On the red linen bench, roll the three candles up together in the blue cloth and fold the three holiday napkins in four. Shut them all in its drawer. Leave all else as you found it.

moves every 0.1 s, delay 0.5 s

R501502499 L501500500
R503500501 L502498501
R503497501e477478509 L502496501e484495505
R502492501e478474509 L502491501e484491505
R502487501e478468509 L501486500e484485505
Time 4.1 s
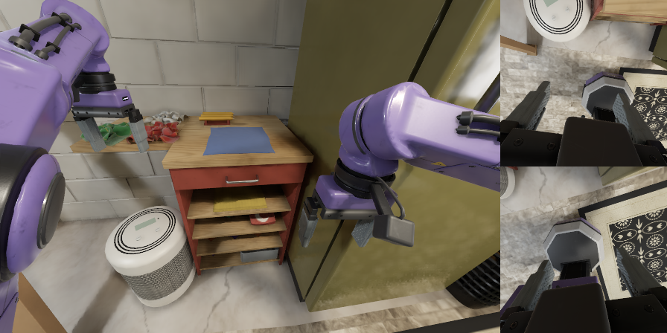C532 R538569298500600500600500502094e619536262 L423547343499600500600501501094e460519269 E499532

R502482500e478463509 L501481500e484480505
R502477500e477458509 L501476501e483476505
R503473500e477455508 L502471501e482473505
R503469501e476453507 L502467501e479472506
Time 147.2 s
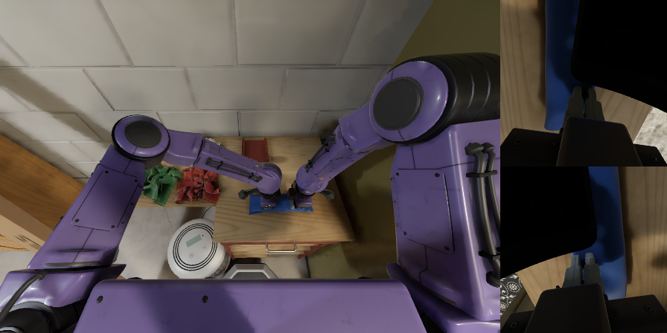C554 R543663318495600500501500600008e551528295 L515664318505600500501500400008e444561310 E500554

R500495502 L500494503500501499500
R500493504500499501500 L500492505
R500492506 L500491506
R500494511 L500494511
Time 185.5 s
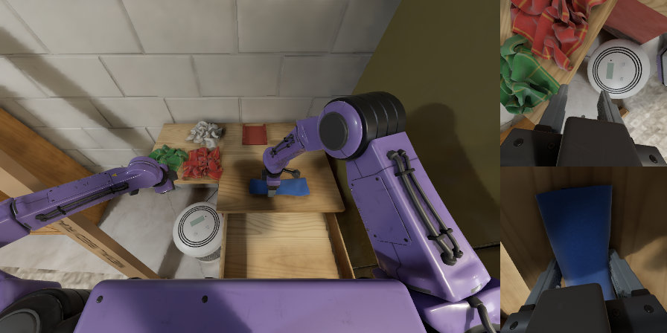C554 R522669342500600500500500600069e540543302 L421651338500593537535535413045e367575259 E500554

hold
R496500499
R492500499
R486500499e497503500
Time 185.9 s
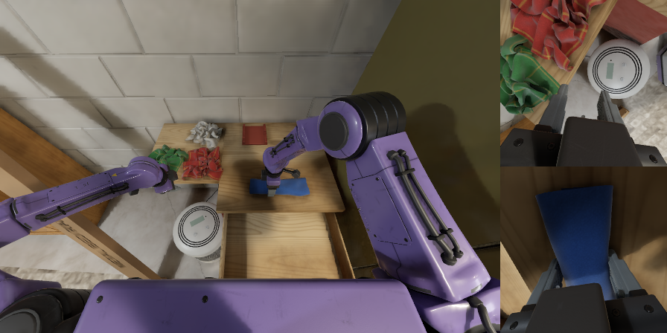C554 R522669342500600500500500600065e540543301 L421651338500593537535535413045e367575259 E500554

R483500498e499504501
R480500498e499504501
R478500498e498504501
R475500498e496505501
R474500497e496506501
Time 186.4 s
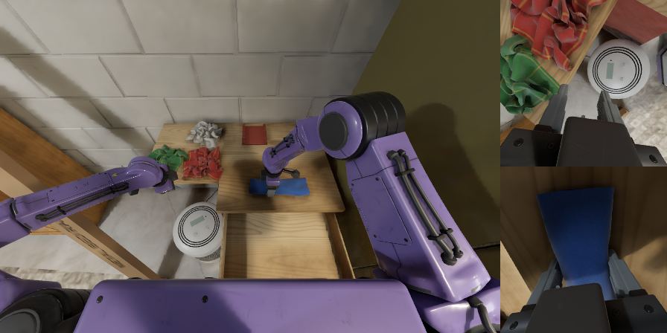C554 R520669342500600500500500600065e539543301 L421651338500593537535535413045e367575259 E500554

R471500497e495507501
R470500497e494508501
R469500497e493509501
R468500497e493510501
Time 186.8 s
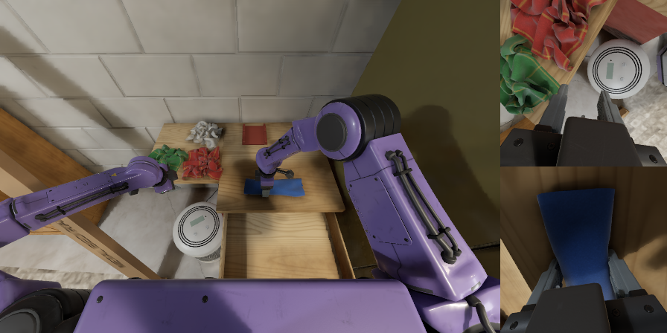C554 R514668342500600500500500600065e539544302 L421650338500593537535535413045e367575258 E500554

R468500497e493511501
R467500497e493512501
R467500497e491515502
R466499497e492514501
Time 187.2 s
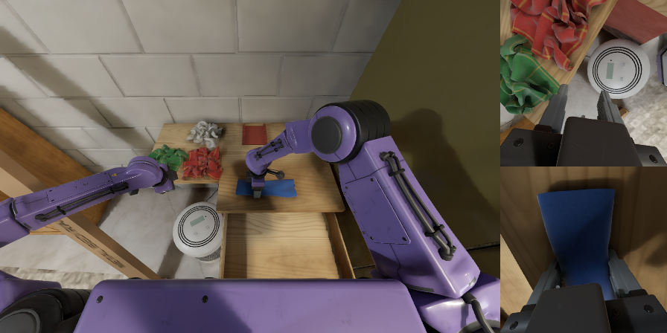C554 R504668341500600500500500600065e536547302 L421651338500593537535535413045e367575258 E500554

R467500497e492517502
R467500497501499500500e492517501
R467500497e491519501
R468499497e492518500
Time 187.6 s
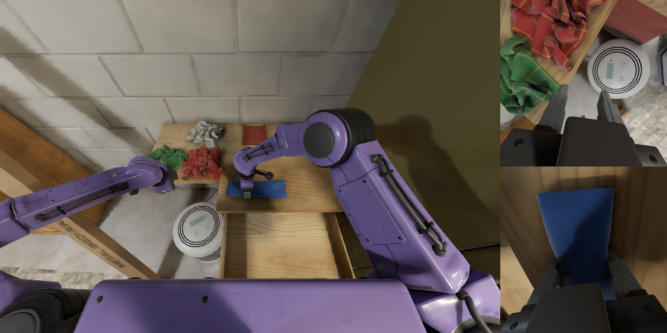C554 R494668340500600500500500600065e534550302 L421651338500593537535535413045e367575258 E500554

R469499497e492519500
R472500497e494521501
R480500498e502521504
R490500499e514523509
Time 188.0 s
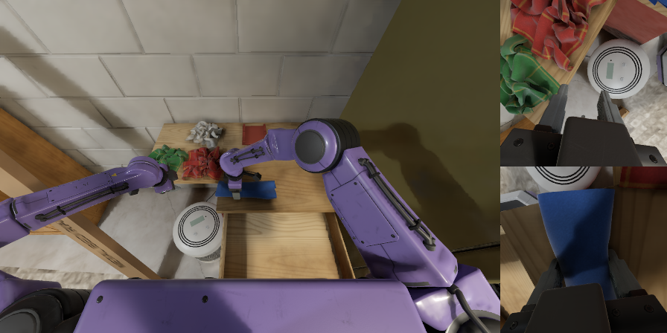C554 R483668339500600500500500600065e532555303 L421651338500593537535535413045e367575258 E500554

Re522526512
Re525528511 Le500500500
Re523530509
Re523532506
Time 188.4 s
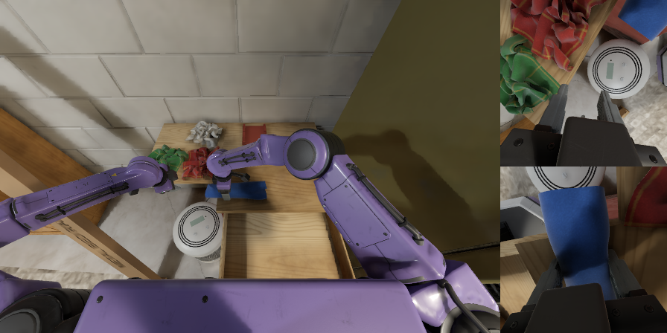C554 R471669338500600500499500600065e529564303 L421651338500593537535535413045e367575258 E500554

R500500500e519536504
R498500500e515535500
R491500500e499526497
R483499499e486515494
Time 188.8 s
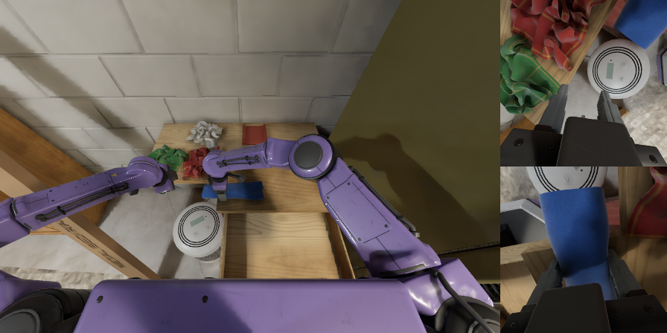C554 R470668337500600500500500600065e534570306 L421651338500593537535535413045e367575258 E500554

R478500498e479508492
R478500497
R480500497
R483499498
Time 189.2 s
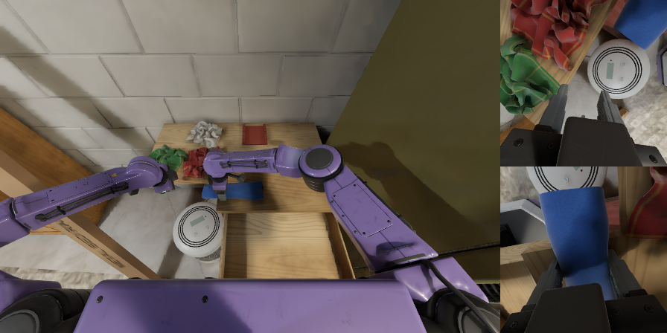C554 R469668337500600500500500600065e541582308 L421651338500593537535535413045e367575259 E500554

R486499499
R490500499
R494500499
hold
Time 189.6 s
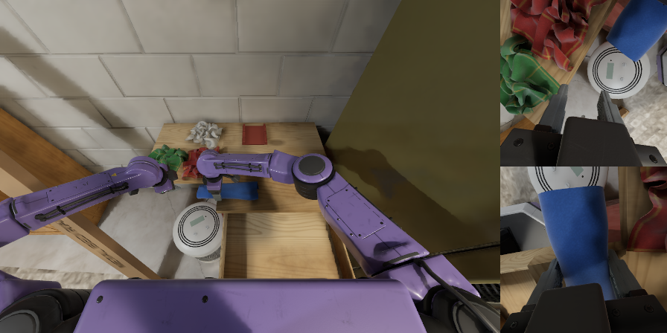C554 R463668337500600500500500600065e534586305 L422651338500593537535535413045e368575258 E500554

hold
hold
hold
hold
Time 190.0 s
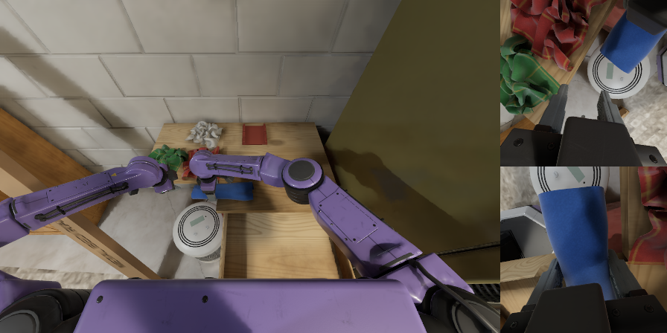C554 R458668337500600500500500600065e530587303 L421650338500593537535535413045e367575258 E500554

hold
hold
R500499500500500500508
hold
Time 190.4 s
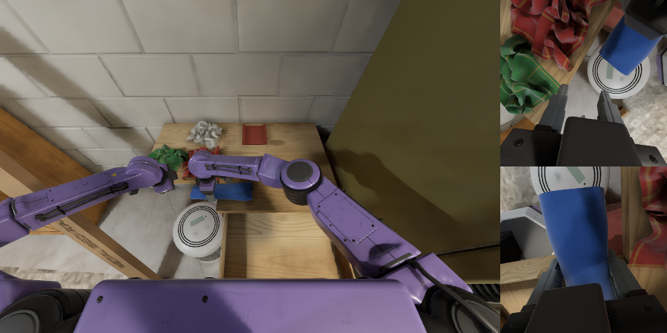C554 R458668336500600500500500600065e530587302 L421650338500593537535535413045e367575258 E500554

hold
R500500500
hold
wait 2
R500503500
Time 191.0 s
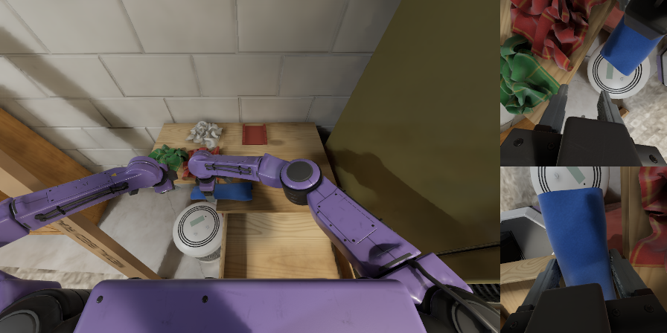C554 R458668337500600500500500600073e530587302 L421650338500593537535535413045e367575258 E500554

R500505500
R500508500
R500510499
R500512500
R501512500
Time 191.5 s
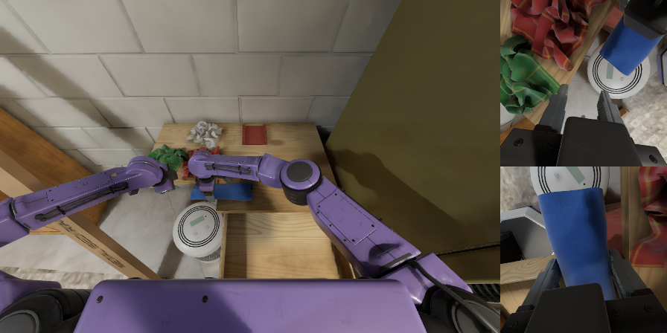C554 R458668337500600500500500600073e529587302 L421650338500593537535535413045e367575258 E500554

R500510500
R500508500
hold
R501502499500501500500
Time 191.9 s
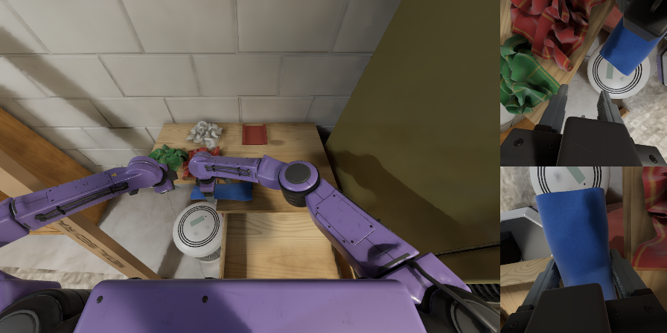C554 R457671337500600500500500600073e528589301 L421650338500593537535535413045e367575258 E500554

hold
R501500500
hold
hold
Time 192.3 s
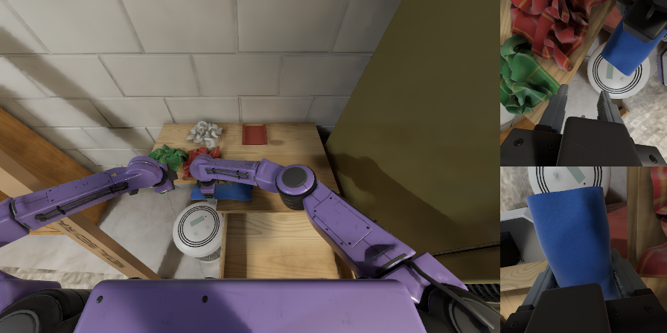C554 R457674337500600500500500600073e527590300 L421650338500593537535535413045e367575258 E500554

R500500500500500500497
hold
R500500500500500500497
hold
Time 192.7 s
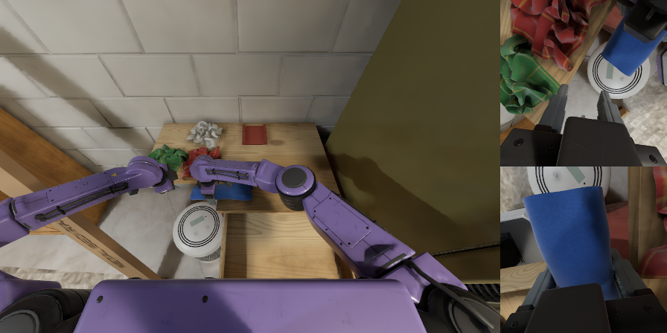C554 R457675337500600500501500600073e527590300 L421650338500593537535535413045e367575258 E500554

R500500499500500500497
hold
hold
hold
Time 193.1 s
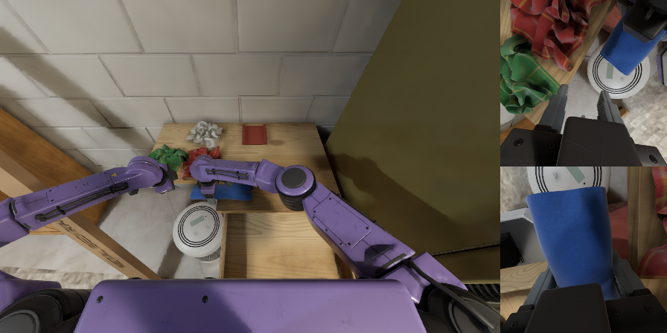C554 R457675337500600500501500600070e527590300 L421650338500593537535535413045e367575258 E500554

R501498500
R501495500
R500492500
R500490500
R500489499
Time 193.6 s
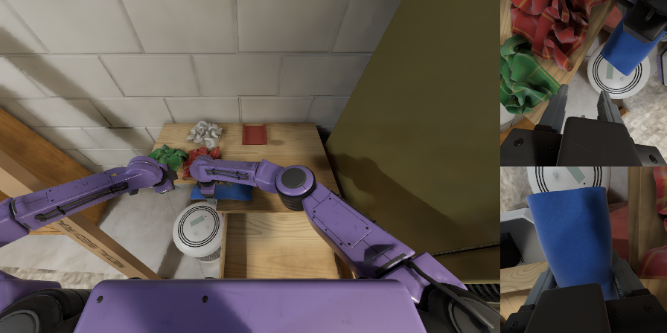C554 R457675336500600500501500600069e527590300 L421650338500593537535535413045e367575258 E500554

R501488499499500501497e505496505
R501487499499500501497e506496505
R501486500500500501497e507495505
R500486499500499500500
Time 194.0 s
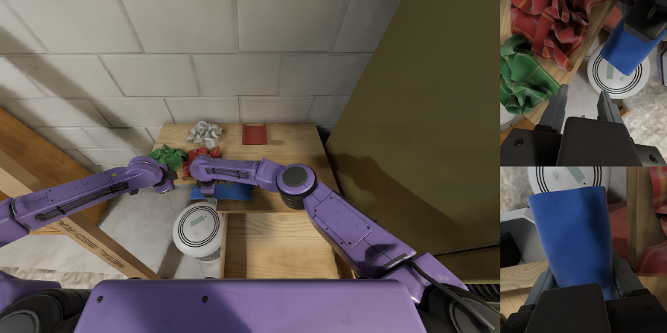C554 R457673336500600500500500600069e528589301 L421650338500593537535535413045e367575258 E500554

R500485499500500500497
R500486499
R501487499500500500497
R501488500
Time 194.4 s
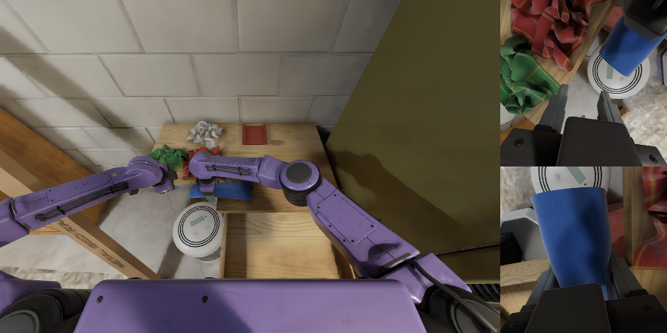C554 R458669336499600500500500600064e530587302 L421651338500593537535535413045e367575258 E500554

R501490499500500500497
R500492500
R500493500500500500497
hold
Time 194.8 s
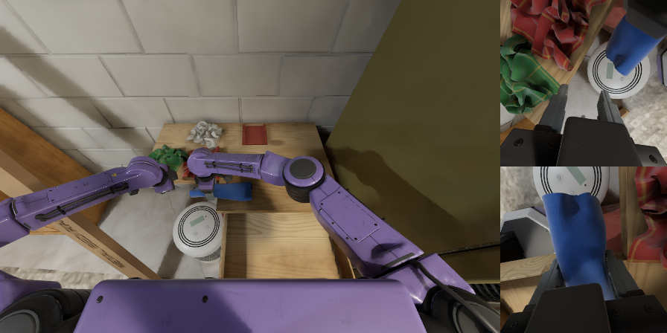C554 R457664336499600500500500600058e531584304 L421651338500593537535535413045e367575259 E500554

R500498499500500500497
hold
R501500500500500500497
hold
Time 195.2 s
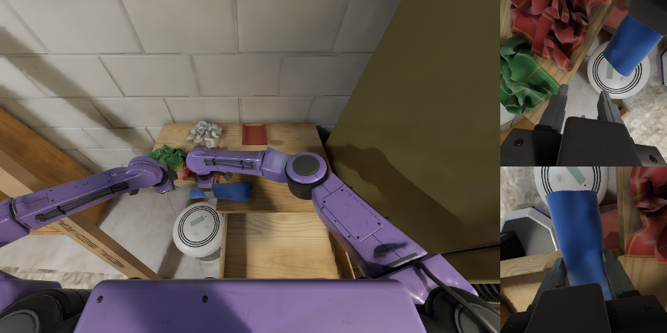C554 R458661336499600500500500600052e532583304 L421651338500593537535535413045e367575259 E500554

R501500500500500500497
R500500500
R500500500500500500497
hold
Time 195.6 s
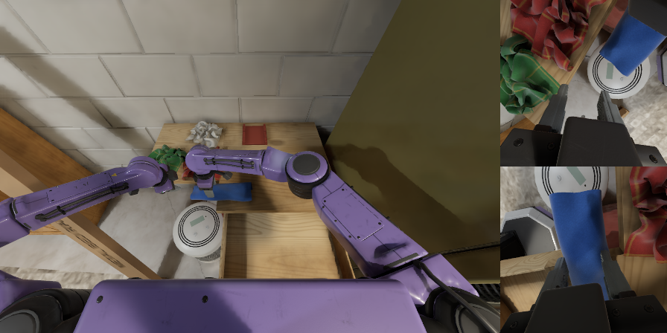C554 R457661336499600500500500600046e532582304 L421651338500593537535535413045e367575259 E500554

R500500500500500500497
hold
R500500500500500500497
hold
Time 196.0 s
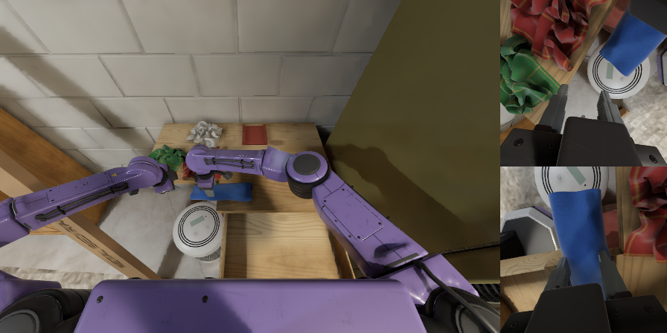C554 R458661336499600500500500600041e532582304 L421651338500593537535535413045e367575259 E500554

R501500500500500500497
hold
R501500500500500500497
hold
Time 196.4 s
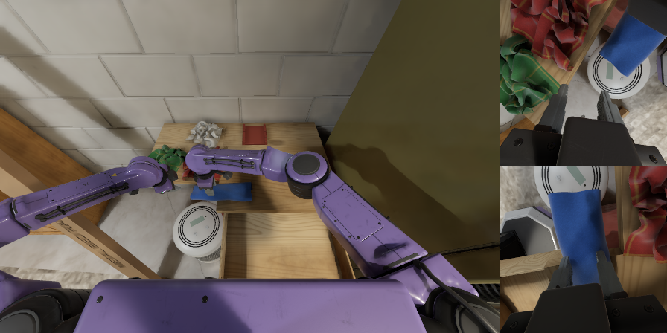C554 R457661336500600500500500600035e532582304 L421651338500593537535535413045e367575259 E500554

R500499500500500500497
hold
R500499499500500500497
hold
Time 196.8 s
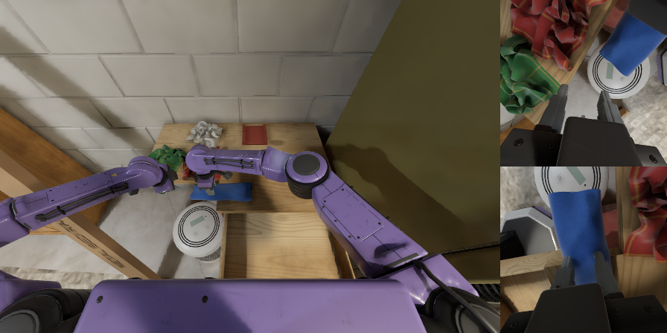C554 R458661336500600500500500600029e532582304 L421651338500593537535535413045e367575259 E500554

R500500500500500500497
hold
R500500500500500500497
hold
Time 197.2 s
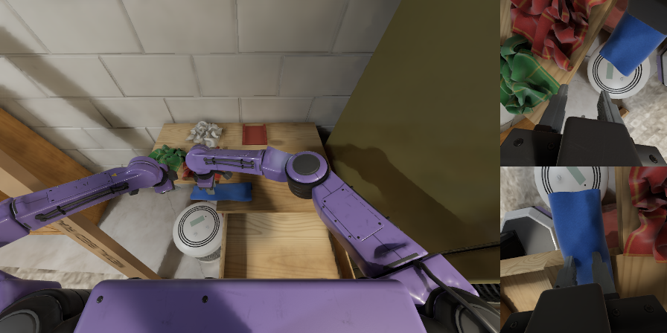C554 R458661336500600500500500600022e532582304 L421651338500593537535535413045e367575259 E500554

R501500500500500500497
R501500500
R501500500500500500497
hold
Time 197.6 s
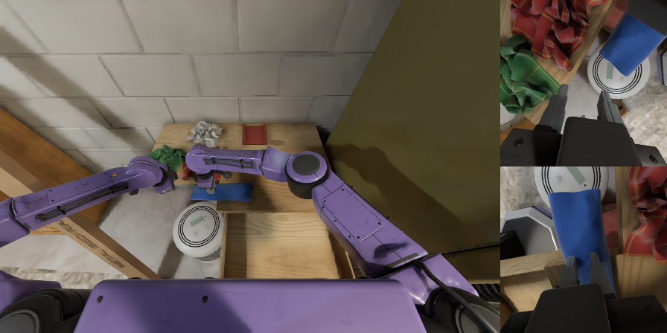C554 R457661336500600500500500600017e532582304 L421651338500593537535535413045e367575259 E500554

R501498499500500500521 L500499498500500500506
R504492497 L498497492502501500500
R507485495500500500509 L496495485503501501509
R511478494 L493493477504501501500
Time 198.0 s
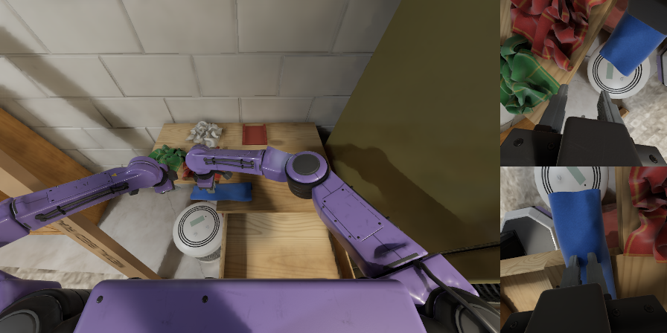C554 R458661336500600500500500600011e532582304 L421651338500593537535535413045e367575259 E500554

R513475492500500500489 L492491473505501501507
R515473491e523480508 L491490471506502501500
R514474491500500500493e521482507 L492491473506502501507
R512477493e516487506 L493493477504502501500
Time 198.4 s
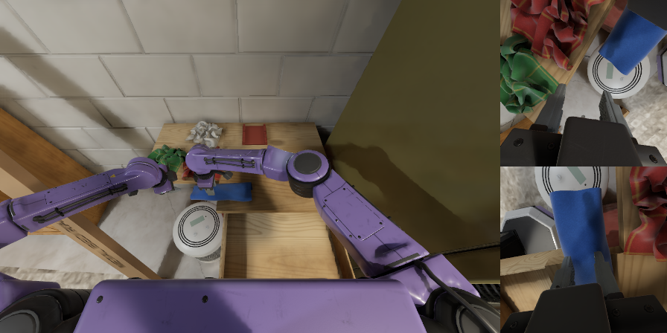C554 R458659335500600500500500600032e533581304 L421650337500592538534536413059e367575257 E500554

R509483495 L495495483503501501500
R505490497 L497497490
hold
hold
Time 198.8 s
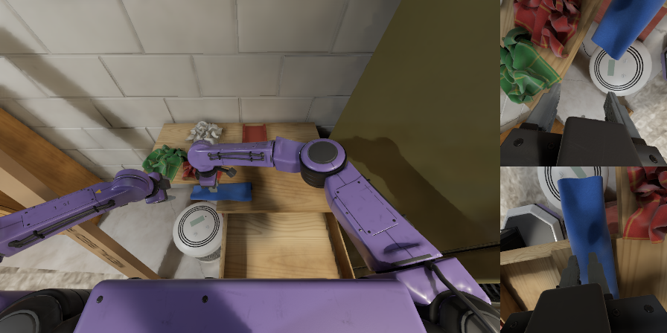C554 R462651333499600500500500600007e539575308 L418647328500590544532541415073e365575246 E500554

hold
hold
R501500498500499499500
R502502493499495500500e498493500
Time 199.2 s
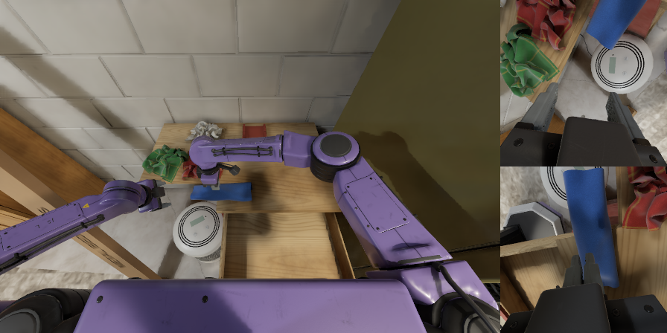C554 R465646331499600500500500600008e544571309 L416646323500588547531545416072e364574235 E500554

R504504486497490500500e501484499
R510508477495485500500e500476499
R520512470493482499500e503466497 L500499500
R533516467492481499500e504458495
R549519470491483498500e506450491
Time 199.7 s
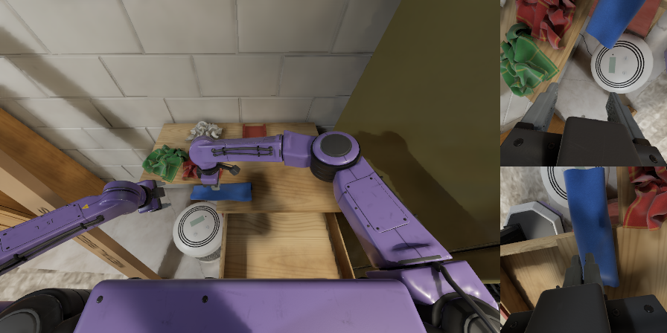C554 R465646331500600500500500600008e544571309 L416646322500588547531545416072e364574235 E500554

R564519477491487499500e506444486
R578515488493493499500e507439480
R589508500496501501500e508438474
R595499513502508502500e509439469
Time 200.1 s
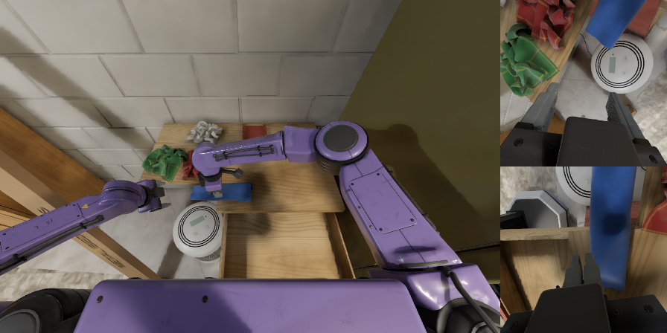C554 R471649322501600493479507598008e545560308 L416646323500588547531545416072e365574235 E500554

R597490523508513503500e510443465
R595481530514516503500e509448463
R590474532518518502500e508455463
R581471529519517500500e506463465
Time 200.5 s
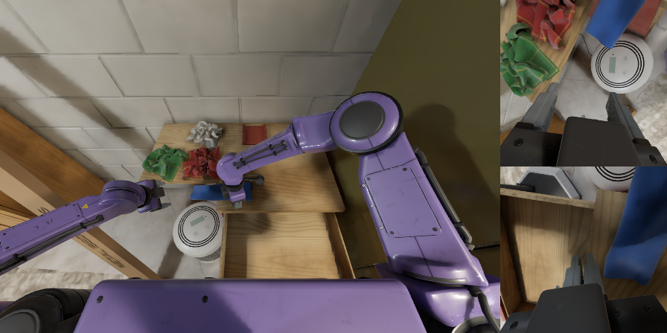C554 R494655316503599485469515594008e547541302 L416646323500588547531545416072e364574235 E500554

R569473524518515499500e504471470
R552478517514511498500e502480477
R532486510509507498500
R516493504
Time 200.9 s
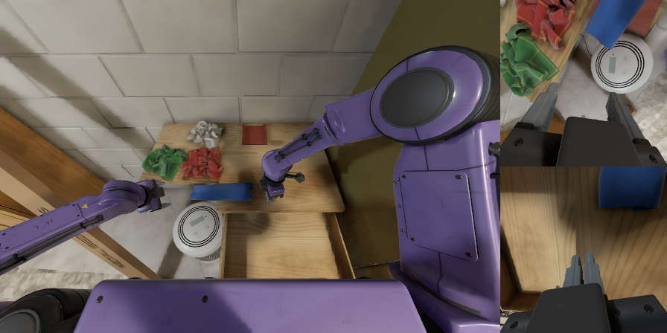C554 R522652323498600495482504598008e550526294 L416645323500588547531545416072e364574235 E500554

hold
hold
hold
hold
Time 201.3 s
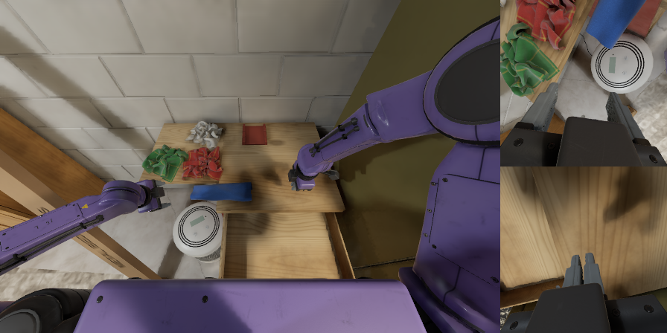C554 R544643331499599515498485599008e552516284 L416645323500588547531545416072e364574235 E500554

L501501498499499499500
L502504495497498497500
L504509491494497495500
L507513485491495493500
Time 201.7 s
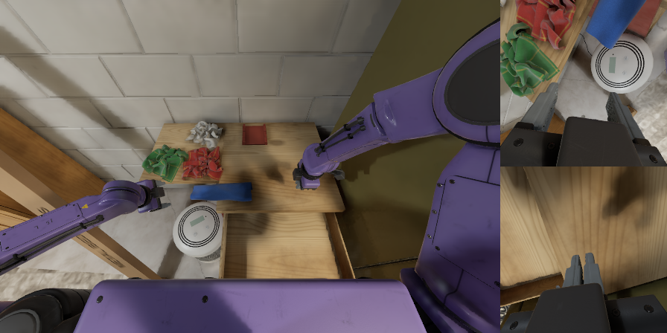C554 R546642331500599517500483599008e552514282 L416646323500588547531545416072e364574235 E500554

L510517479487492491500
L513520473484490488500
L517522467480487486500
L520523461477485484500
L524521456473482483500
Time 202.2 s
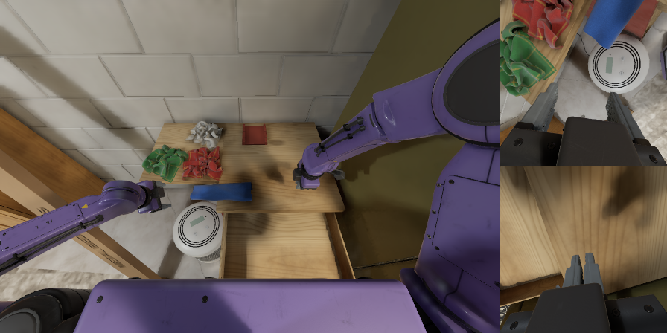C554 R546642331500599517500483599008e552514282 L417647321502590543534540415072e364574235 E500554

L528519452470480481500e499499509
L532514448466478481500e499499510
L535509445463476480500e499500510
L539502445460474480500
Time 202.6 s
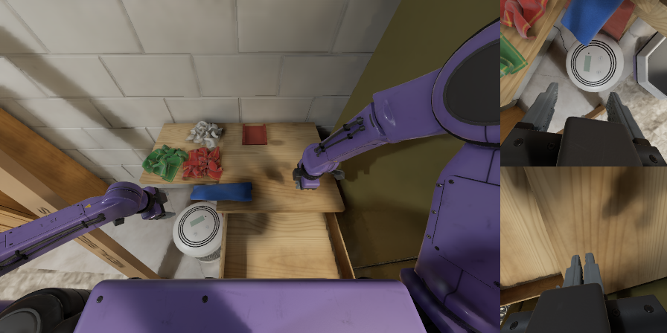C554 R546642331500599517500483599008e552514282 L421653313509595529547522414072e364575236 E500554

L541494447457472480500
L544486450453471481500
L544478456450470481500
L545470464448469481500
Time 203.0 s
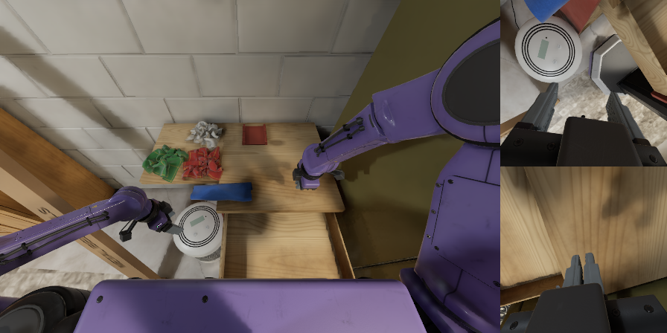C554 R546642331500599517500483599008e552514282 L430660297526597501566483426072e364575239 E500554

L543464474446468482500e501508509
L541460485444469482500e502509509
L536458497442469482500e502511509
L531458509441470482500e503511509
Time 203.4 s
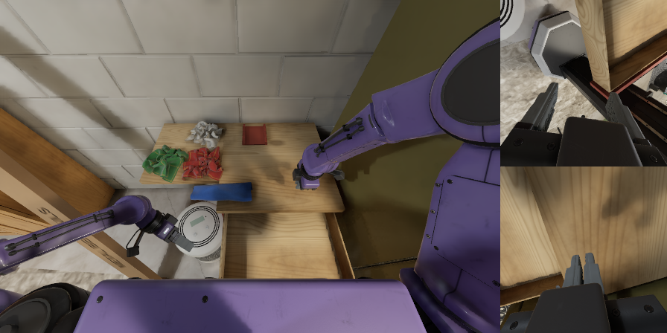C554 R546642331500599517500483599008e552514282 L443660279552580470574440469072e364576242 E500554

L524461522440470482500e503513505
L517466532440471481500e503516501
L508474541441472481500e503517500
L500482547442473480500e503517499
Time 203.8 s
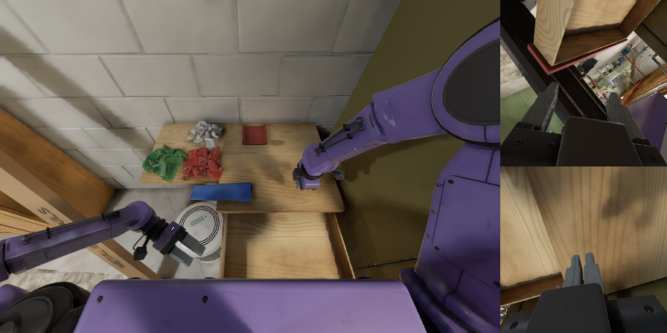C554 R546642331500599517500483599008e552514281 L458648269579542455559428537072e365578245 E500554

R500500500 L492492552443473480500e503516499
L485503553445474480500e503515498
L479513551448474479500e503515498
L473522548451474479500e503514497
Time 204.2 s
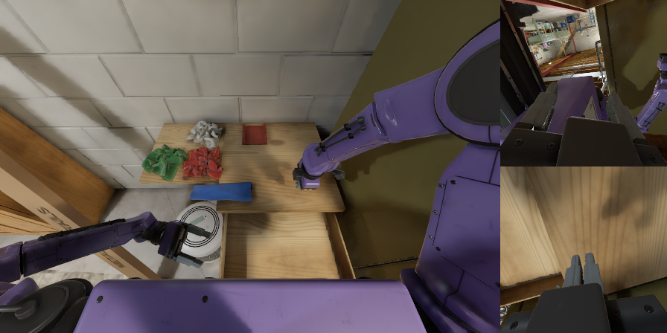C554 R546642331500599517500483599008e552514281 L467635274596497473524466591072e365582247 E500554

L469529543455475480500e503514495
L466534537458476481500
L465539530462477482500
L465540523465478483500
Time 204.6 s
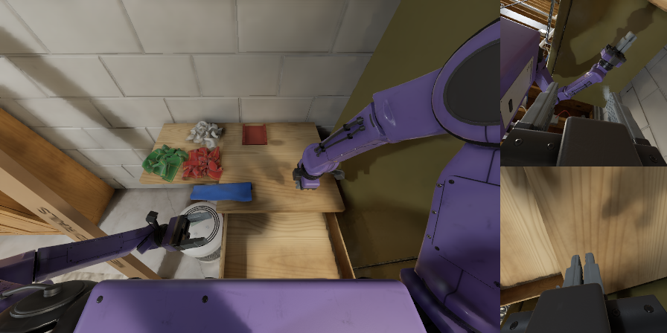C554 R546642331500599517500483599008e552514282 L466631290595471515494529595072e366587247 E500554

L466541517469479484500
L468539512472480486500
L471537507476482488500e502508493
L474532503480485490500
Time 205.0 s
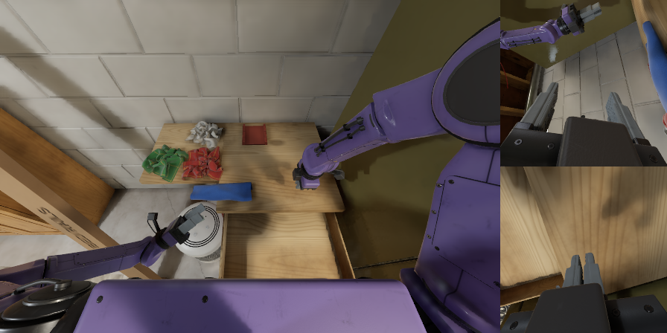C554 R546642331500599517500483599008e552514282 L455641307574472561484581557072e368593245 E500554

L478527500484488492500
L483521500488490494500
L489514500492493496500
L494508500
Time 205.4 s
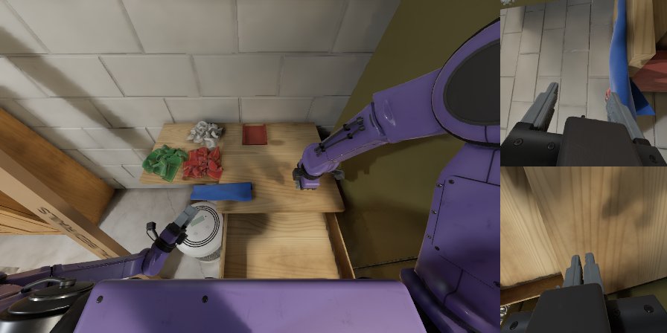C554 R546642331500599517500483599008e552514282 L443654312553486584491597521072e368595244 E500554

L498504500498498499500
hold
L500500500
hold
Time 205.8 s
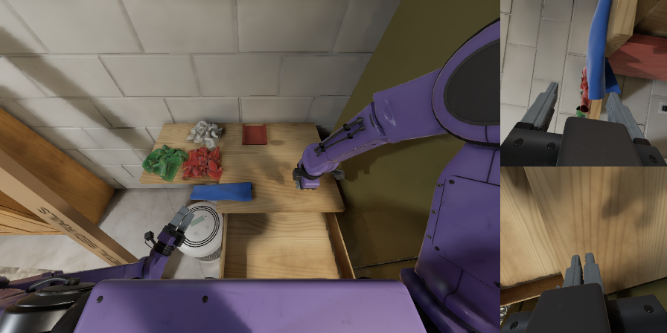C554 R546642331500599517500483599008e552514282 L437663313541497591498600504072e369596243 E500554

hold
L504500502
L509501505
L514502508
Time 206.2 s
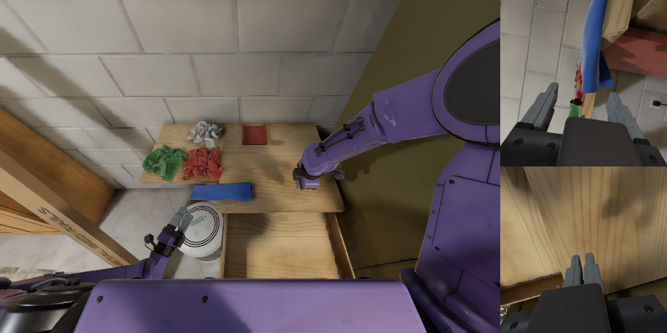C554 R546642331500599517500483599008e552514281 L435665313538500593500600500072e369597243 E500554

L517503511
L519504513
L520504514
L520504513
L519503512
